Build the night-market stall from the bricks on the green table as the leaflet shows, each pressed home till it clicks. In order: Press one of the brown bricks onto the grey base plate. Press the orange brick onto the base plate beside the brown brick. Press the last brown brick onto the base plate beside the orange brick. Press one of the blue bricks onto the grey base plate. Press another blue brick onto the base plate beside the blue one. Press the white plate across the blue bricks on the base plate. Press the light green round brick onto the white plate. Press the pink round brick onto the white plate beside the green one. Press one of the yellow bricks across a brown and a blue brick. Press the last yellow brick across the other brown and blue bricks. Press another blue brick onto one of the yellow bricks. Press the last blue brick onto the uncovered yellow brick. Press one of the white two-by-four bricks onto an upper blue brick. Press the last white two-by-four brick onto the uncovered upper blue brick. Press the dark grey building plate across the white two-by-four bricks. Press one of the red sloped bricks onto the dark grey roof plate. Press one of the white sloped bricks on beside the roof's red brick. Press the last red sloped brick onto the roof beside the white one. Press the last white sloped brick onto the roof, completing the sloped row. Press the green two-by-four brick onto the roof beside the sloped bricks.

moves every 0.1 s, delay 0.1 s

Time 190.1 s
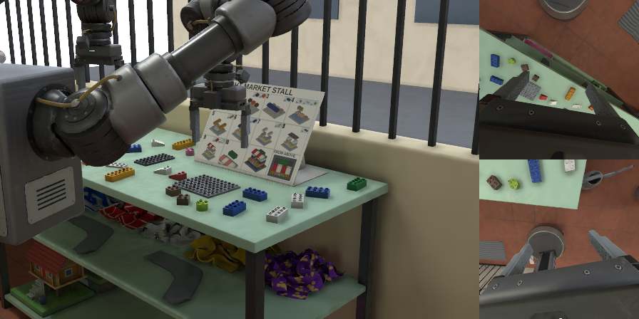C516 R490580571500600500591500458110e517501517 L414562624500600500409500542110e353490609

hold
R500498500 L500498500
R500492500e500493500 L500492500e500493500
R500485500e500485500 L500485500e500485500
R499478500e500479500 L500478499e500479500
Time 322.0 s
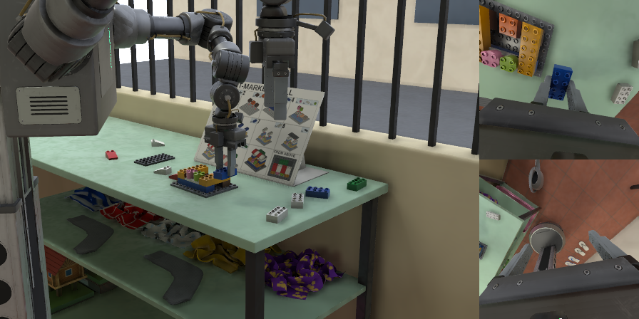C516 R517549509500600500509500400110e483470458 L491618644500600500576500435031e480523698

L490499539500505500500
L494509523
L498511510
L500507503
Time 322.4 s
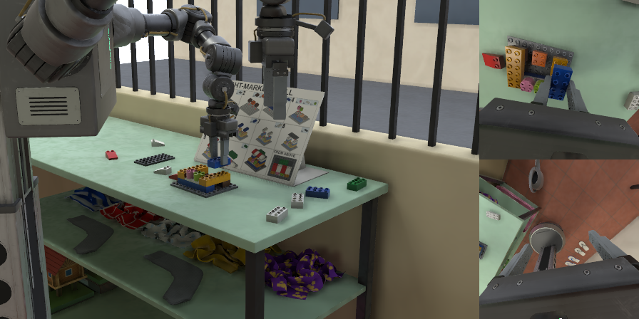C516 R516549509500600500509500400110e483470458 L487617661500600499571499429031e466522712

L501501500501501500500
hold
L499499500500500500500
L500502500
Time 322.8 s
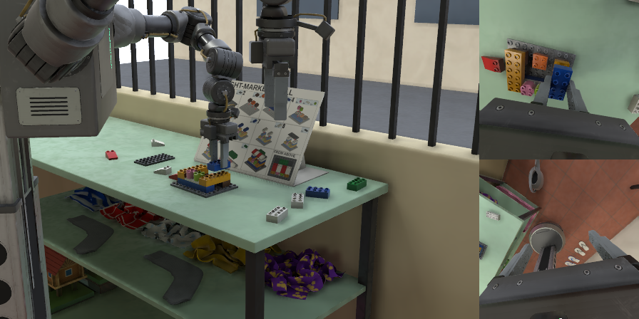C516 R517549508500600500509500400110e483470458 L487619662500600500570500429031e466523712

L500507500
L500509500
L500507500
L500504500
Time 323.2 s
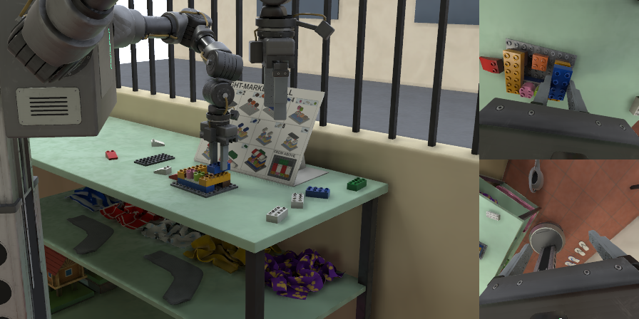C516 R517549508500600500509500400110e483470458 L487621662500600500571500429031e466525712

L500503500
L500502500
L500502500
hold
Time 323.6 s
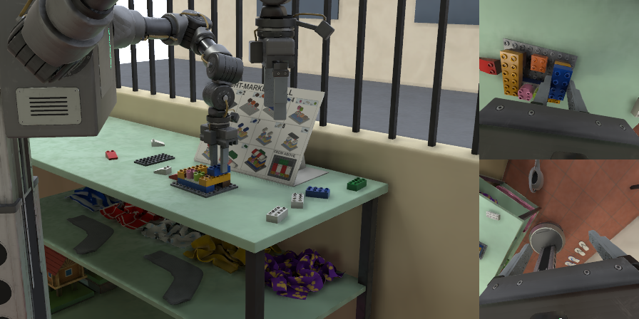C516 R517549508500600500509500400110e483470458 L487623662500600500570500429031e466526712

hold
L500507500
L500512500
L500516500
L500517500
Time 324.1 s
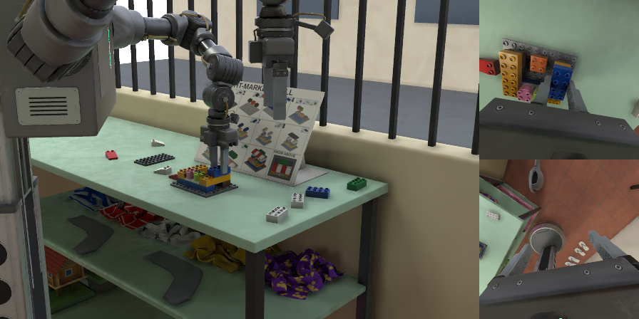C516 R516549508500600500509500400110e483470458 L487624662500600500571500429031e466527711

L499517500
L500512500
L500503500
L500495500
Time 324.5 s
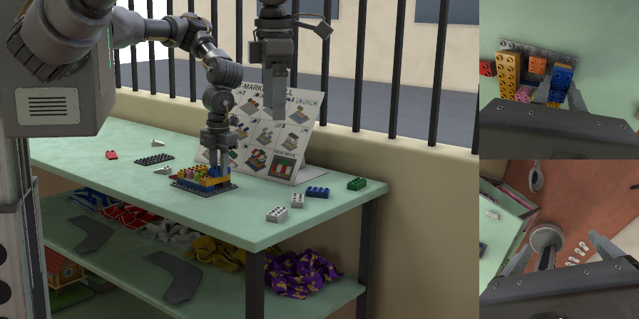C516 R516549508500600500509500400110e483470458 L487626662500600500571500429032e466528711

L500493500e500492501
hold
hold
hold
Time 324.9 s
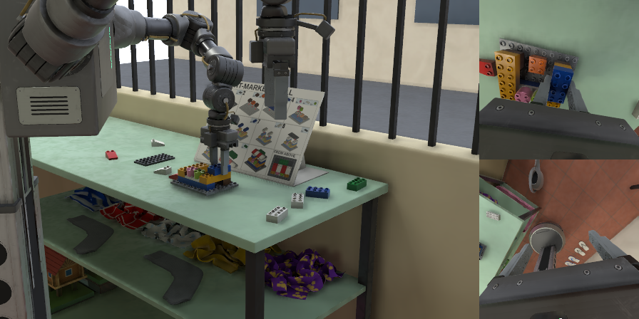C516 R517549509500600500509500400110e483470458 L487624662500600499570500429031e466526711

hold
L500502500
L499504500
L499504500
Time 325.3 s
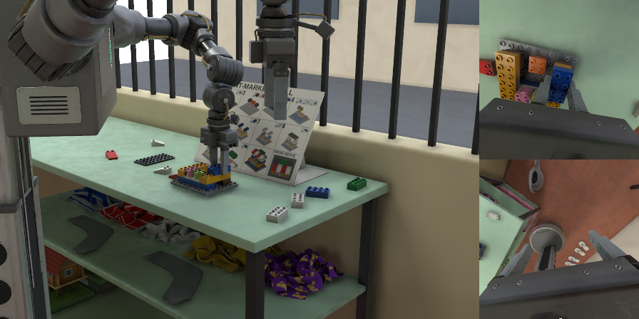C516 R517549508500600500509500400110e483470458 L487625662500600500570500429031e466526711

hold
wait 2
L500499500500500500513
hold
hold
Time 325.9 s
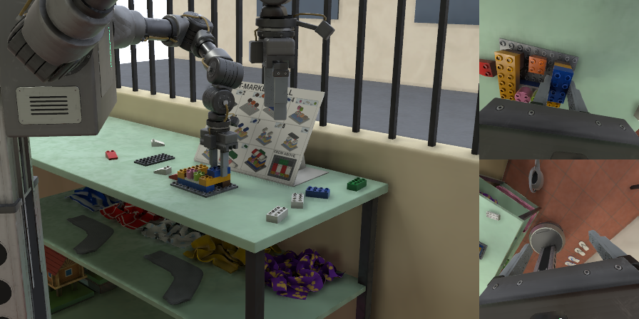C516 R517549508500600500509500400110e483470458 L487626662500600500571500429031e466527711

hold
hold
hold
L500494500
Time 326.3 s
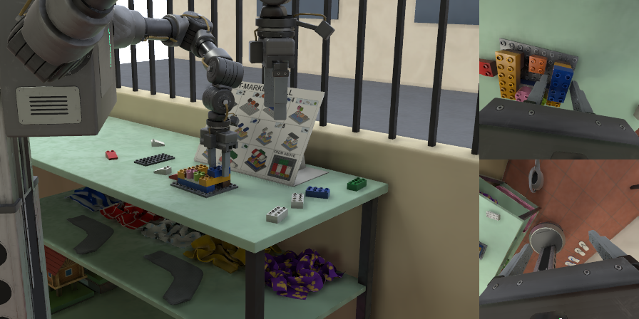C516 R517549508500600500509500400110e483470458 L487626662500600500571500429044e466527711

L500482500
L503468499500502500500
L509458498500505500500
L521460496500511500500
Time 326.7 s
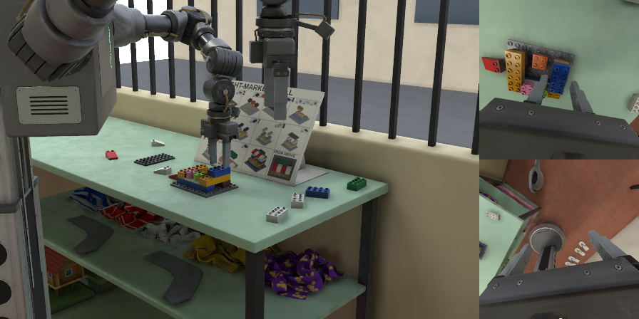C516 R517549508500600500509500400110e483470458 L488616661500600500569500428044e466523712

L534474493500517500500
L544491490500522500500e524488478
L549504490501525500500
L550511490501526500500
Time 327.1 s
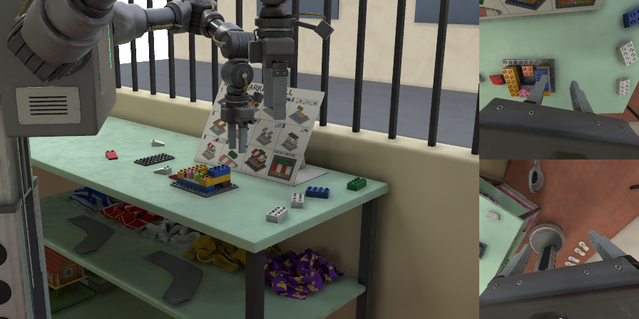C516 R516549508500600500509500400110e483470458 L503607658500600500548500412044e472515707

L550514489500526500500
L549515489500526500500
L549515490500525499500
L550515490500525499500
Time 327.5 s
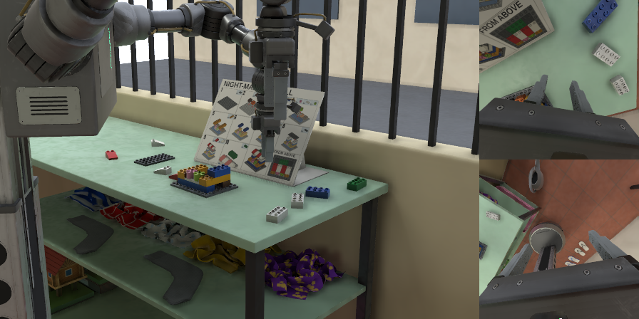C516 R517549508500600500509500400110e483470458 L524613654499600500511500401044e484517694

L551515489500526499500
L550516489500526499500
L547518490500524499500
L539519492500520499500
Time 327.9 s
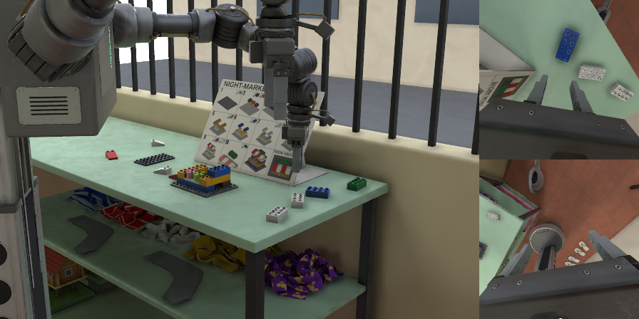C516 R517549508500600500509500400110e483470458 L545619649499600500474499403044e494521675

L526520495500514499500
L514516498500507499500
L505509500
L501502501
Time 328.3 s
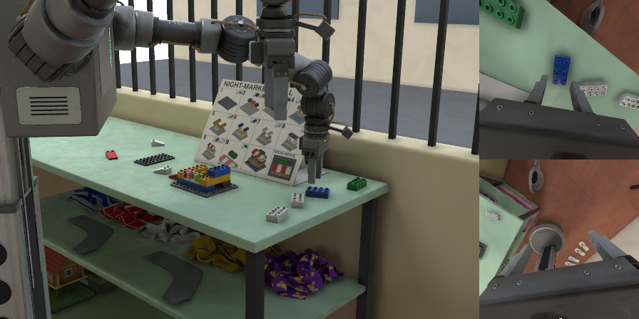C516 R517549508500600500509500400110e483470458 L555626647499600499458499409044e499528658

hold
hold
L502503498500497500500
L504507496500493500500
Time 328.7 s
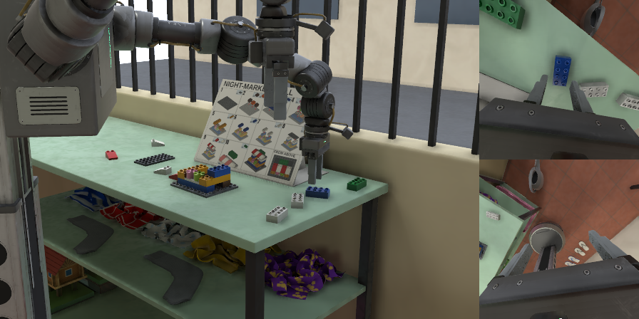C516 R517549508500600500509500400110e483470458 L555626647500600500459499409044e499529658

L504509496500493500500
L504508498501494500500
L502512499
L500516500
